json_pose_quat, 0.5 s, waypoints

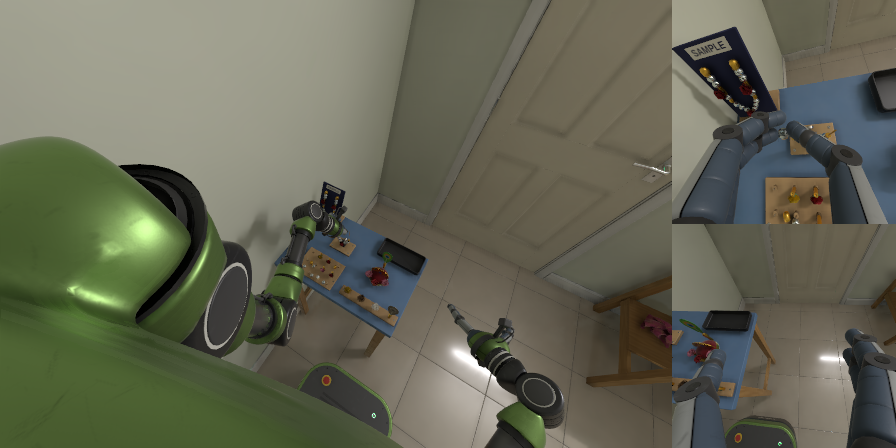R 465 -189 275, 76 11 -64, 14 -99 0, 126, tips 0 -75 146, 12 74 147, -12 74 147. L 597 349 161, 64 16 -75, -12 -94 -30, 4, tips 0 11 145, 12 -6 146, -12 -13 147. Base. Head 32 56. Camera 93 39 1024, 47 30 -83, 54 -84 0
{"right": {"position": [0.465, -0.189, 0.275], "rotation": [0.030, -0.904, -0.066, -0.421], "gripper": 0.126, "thumb": [0.000, -0.075, 0.146], "index": [0.012, 0.074, 0.147], "middle": [-0.012, 0.074, 0.147]}, "left": {"position": [0.597, 0.349, 0.161], "rotation": [0.125, -0.929, 0.111, -0.330], "gripper": 0.004, "thumb": [0.000, 0.011, 0.145], "index": [0.012, -0.006, 0.146], "middle": [-0.012, -0.013, 0.147]}, "base": [0.000, 0.000, 0.000], "head": [0.567, 0.972]}

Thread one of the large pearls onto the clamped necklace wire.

{"left": {"position": [0.597, 0.349, 0.158], "gripper": 0.001, "thumb": [0.000, 0.010, 0.144], "middle": [-0.012, -0.010, 0.146]}, "head": [0.566, 0.972]}
